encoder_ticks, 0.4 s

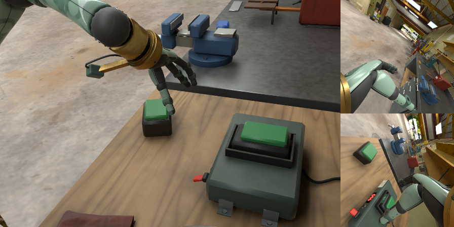R joints 145 28 -95 86 -93 72 49, 232 -579 1091, 4 -41 -91, 100 -1 4, 81, tips 13 -10 103, 18 89 104, 3 90 105. L joints 152 64 73 133 78 58 -23, 393 101 1245, 51 -83 -23, -79 -56 26, 81, tips 13 10 103, 18 -89 104, 3 -89 105. Torso joints 701. Camera -269 -777 1401, 77 34 -54, 37 -93 -6
3700,2370,966,3024,988,2867,2608,81,13,-10,103,18,89,104,3,90,105,3775,2771,2882,3559,2935,2703,1781,81,13,10,103,18,-89,104,3,-89,105,701

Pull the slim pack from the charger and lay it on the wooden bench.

3594,2507,1135,2873,1199,2656,2432,81,13,-10,103,18,89,104,3,90,105,3776,2771,2882,3560,2935,2703,1781,81,13,10,103,18,-89,104,3,-89,105,701
